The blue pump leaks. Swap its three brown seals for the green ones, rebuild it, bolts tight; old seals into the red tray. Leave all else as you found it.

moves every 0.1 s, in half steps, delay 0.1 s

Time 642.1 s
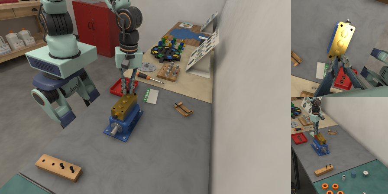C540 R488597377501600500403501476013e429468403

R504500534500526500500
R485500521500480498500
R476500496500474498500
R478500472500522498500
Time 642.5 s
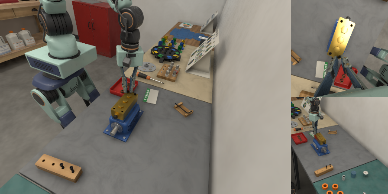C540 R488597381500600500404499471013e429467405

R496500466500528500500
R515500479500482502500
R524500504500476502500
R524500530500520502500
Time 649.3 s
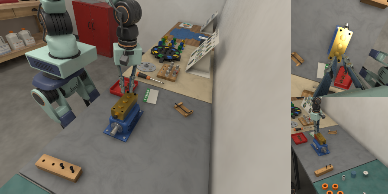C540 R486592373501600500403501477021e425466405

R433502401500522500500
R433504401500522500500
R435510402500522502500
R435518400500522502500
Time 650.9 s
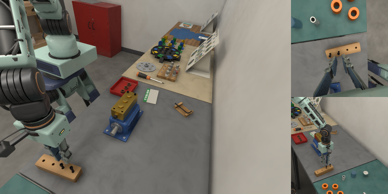C540 R443616308501600500403501526021e417486368

hold
hold
R498500500
hold
hold
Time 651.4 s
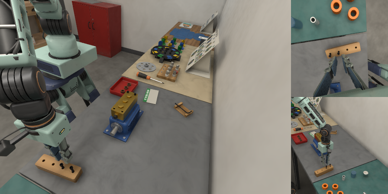C540 R443616308501600500403501526021e417486368

hold
R495502484
R492506471
R492514476
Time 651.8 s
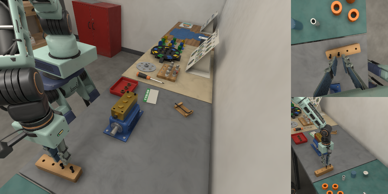C540 R442616307501600500403501526021e417486367

R497518492
R502514500
R502510500
R500506500
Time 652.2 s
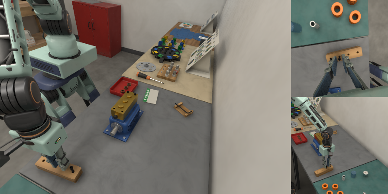C540 R441619304501600500403501526021e417489365

hold
hold
R500498500500500500486
hold
R500500500
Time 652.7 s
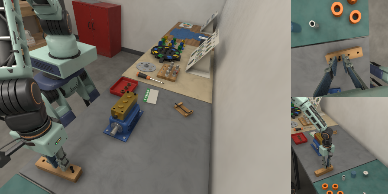C540 R441619304501600500403501526020e417490364

hold
hold
hold
R500500500500500500497
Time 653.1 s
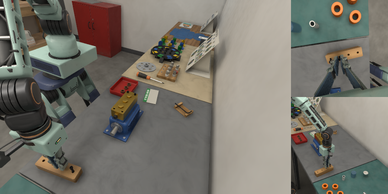C540 R441619304501600500403501526009e417490364

hold
hold
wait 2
R500480500
R500456500
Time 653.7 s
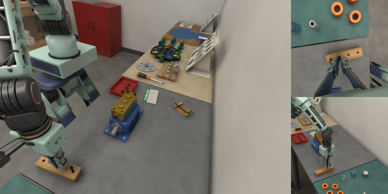C540 R441619304501600500403501526009e417490364

R500440500
R502434502
R513440513500496500500
R526450528500490502500
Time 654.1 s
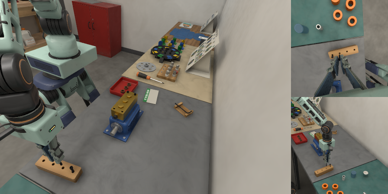C540 R442606304501600500403501526009e416484370

R547454547502484502500
R565452561502480500500
R569452571500478500500
R574452575500476500500
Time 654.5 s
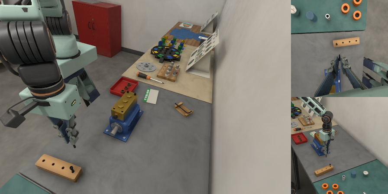C540 R453595315501600500401501513009e417477378

R576454575500474500500
R576456575502474500500
R576458577502476500500
R576464577502476500500
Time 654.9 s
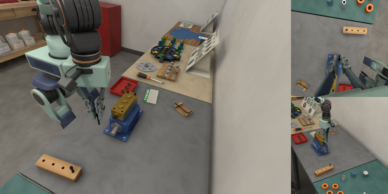C540 R470585332500600500400500494009e420471390

R575478573500476500500
R569494565500478500500
R547510547502484500500
R528516528502490500500
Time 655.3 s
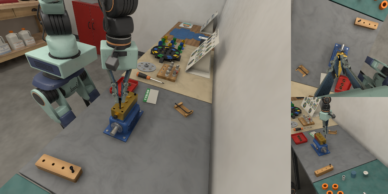C540 R485581347500600499403500477009e424469396

R511512511
R502504504
R500502500
hold
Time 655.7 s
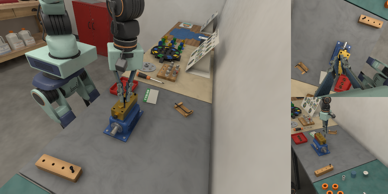C540 R488583350500600500403500474009e426470395

hold
hold
R491506493
R485512487
R489514489
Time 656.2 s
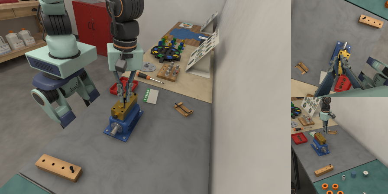C540 R487584349500600500403500474009e426470395

R496510496
R498508500
R500508502
hold
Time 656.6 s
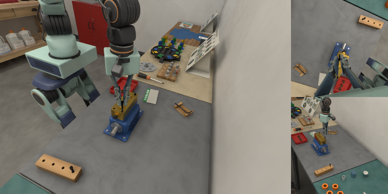C540 R486586348500600500403500474009e426470394

R500502500
hold
hold
R500514500
R502528500
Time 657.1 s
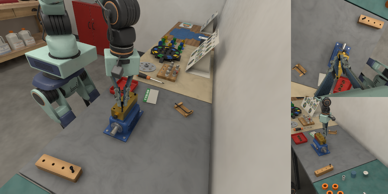C540 R485587348500600500403500474009e426471393

R502528500
R500518500
R500508500
R500504500
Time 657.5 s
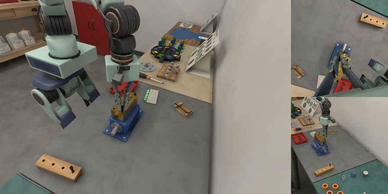C540 R486592348500600500403500474009e428472391

hold
hold
R500500500500500500511
hold
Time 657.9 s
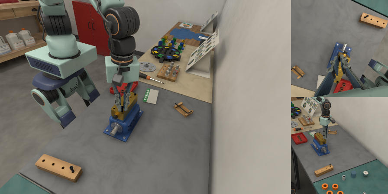C540 R486593348500600500403500474009e428472391

hold
hold
R500502500
R500514500
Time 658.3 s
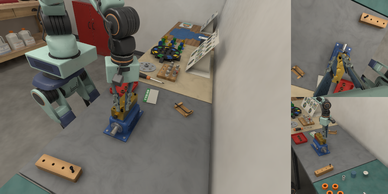C540 R486593348500600500403500474020e428472391

R498526500500498500500
R496520498500484500500
R492506495500478500493e498500498
R487500485500510500500e500498502
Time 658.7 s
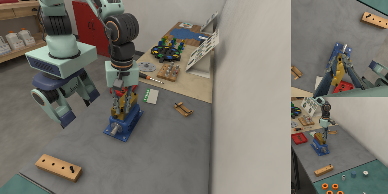C540 R485597348500600500405500470020e429474389

R488500477500542500500
R505500484500510500500
R524500498498468502500
R526500520498494502500
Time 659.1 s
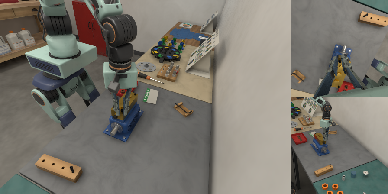C540 R485597345501600501403501477013e429474389

R513500535500534500500
R486500529502506500500
R474500522504468500500
R475500482500494500500
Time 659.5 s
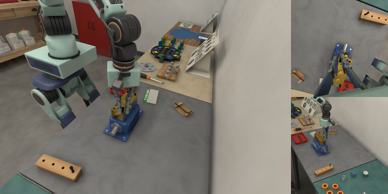C540 R486597349500600500403500477013e430473390

R485500463500534500500
R508500473500510502500
R526500494500470502500
R528500520500494500500
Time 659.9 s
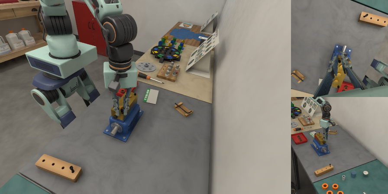C540 R485597345501600500402501480014e429474389

R513500535498534500500
R492500531500508498500
R479500510502468498500
R474500480502494498500
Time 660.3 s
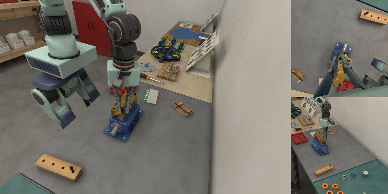C540 R486597349500600499403500477013e430473391

R483500465502536500500
R504500470500510502500
R523500488498470502500
R525498518498496502500
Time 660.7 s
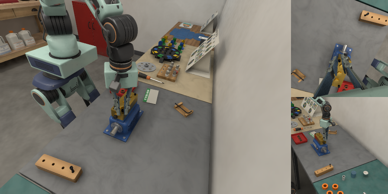C540 R486597346501600501403501476013e429474388

R515500537498534502500
R490500533502508500500
R474500524504468498500
R471500484502494498500
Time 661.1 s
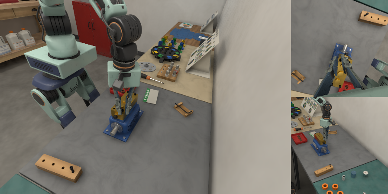C540 R486597348499600500403499477013e430474390

R481502463502536500500
R504502470500510502500
R523502490498468502500
R525500518498494502500
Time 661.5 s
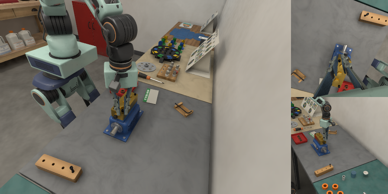C540 R486597345501600501403501477013e429474389

R517500535500534502500
R490500533502508500500
R475500520502468498500
R471500484502496498500
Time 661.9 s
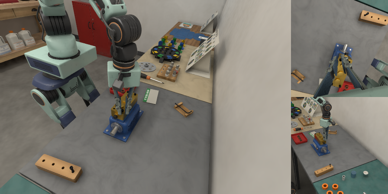C540 R486597348500600500403500476013e430474390

R481500463502536500500
R504500470500510502500
R523500490498470504500
R525500518498494502500
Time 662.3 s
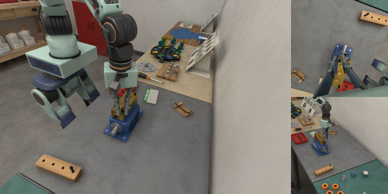C540 R486597345501600501403502477013e429474388

R521500537500538500500
R515502537502538500500
R518500531502516498500
R523500510
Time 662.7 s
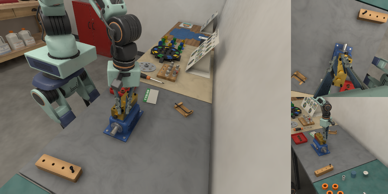C540 R487597347499600500401499484015e431474390

R523500506502502496500
hold
hold
R500500502500470494500
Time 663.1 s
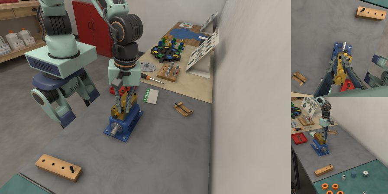C540 R487597349498600500401498488015e432474391

R479500493502448494500
R474500478502488496500
R481500463500534498500
R504500470498510500500
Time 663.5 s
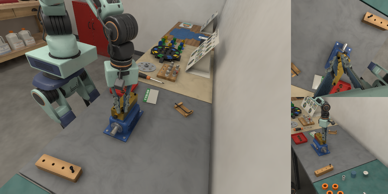C540 R485597349501600501405501470015e428473390

R523500490498470502500e520512493
R525500518500496502500
R517500535500534502500
R490500533500508500500
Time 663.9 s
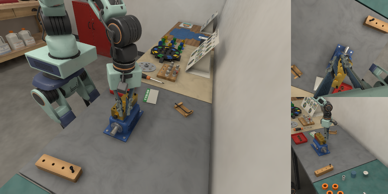C540 R488597345500600500404500471014e431475389

R474500522502468498500
R471500484502496498500
R481500463502536500500
R504500470500510502500
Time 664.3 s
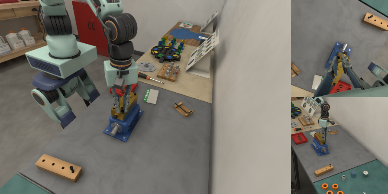C540 R485597348501600500405501470014e428473391

R521502490498470504500
R525502516498496502500
R517500535500534500500
R490500533502508500500
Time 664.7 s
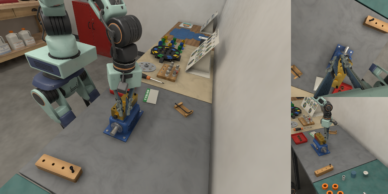C540 R488597345500600500404500471014e431475389

R473502520502468500500
R473502484502496498500
R481500463502536498500
R504502470500510502500
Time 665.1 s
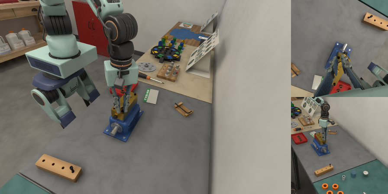C540 R485597349501600500405501470014e428473390

R523502488498470504500
R527502514498496502500
R517500535500538500500
R500500532500524498500
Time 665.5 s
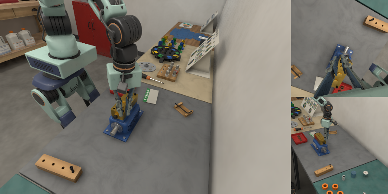C540 R487597345500600500405500467014e431475388

R489498517502488498500
R490490505502484498500
R492480497500496500508
R489474487500510500500
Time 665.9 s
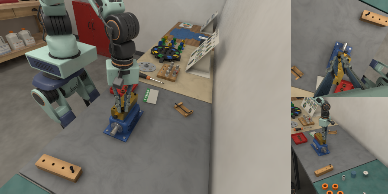C540 R486596349500600500403500474013e429473391

R482476473500522500500
R466486450500540500500
R455498433502556500500
R448514424502562500500
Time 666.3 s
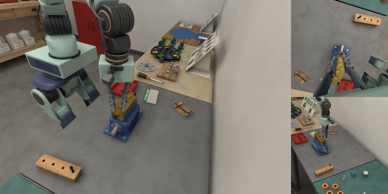C540 R482591345500600500401500486021e427472392

R444530418500566500500
R446544420500564500500
R448550426500562500500
R450554425498560502500
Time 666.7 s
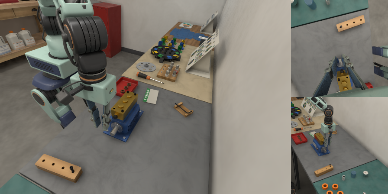C540 R469597326501600501408500539021e426476383

R451554427498558502500
R453552433498554500500
R460546441498548500500
R473538458498534500500
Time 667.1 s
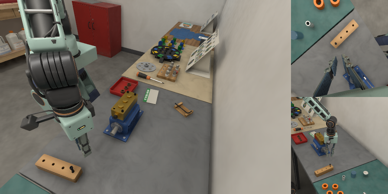C540 R458609310500600501433500575021e428485373

R484528473498520500500
R491514487498510500500
hold
R500500502500500500500
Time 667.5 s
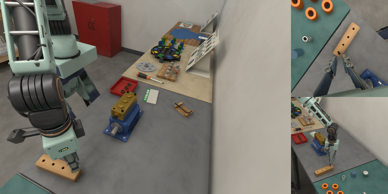C540 R454615303500600500448500586021e428490367

hold
R498500500
R488504495
R477508490
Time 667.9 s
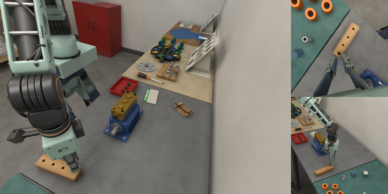C540 R453615303500600500448500586021e428490367

R481514491
R494518496
R500516500
R500510500
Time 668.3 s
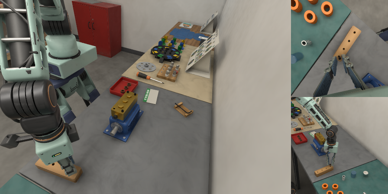C540 R450618302500600500448500586021e427492366

hold
hold
R500500500500500500486
hold
hold
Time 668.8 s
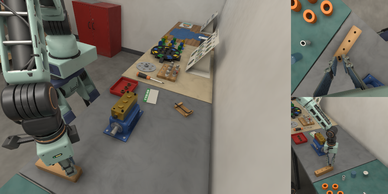C540 R450619302500600500448500586020e427492365

hold
hold
hold
R500500500500500500497
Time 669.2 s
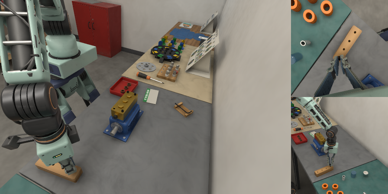C540 R450619302500600500448500586008e427492365

hold
hold
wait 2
R500478500
R500456500
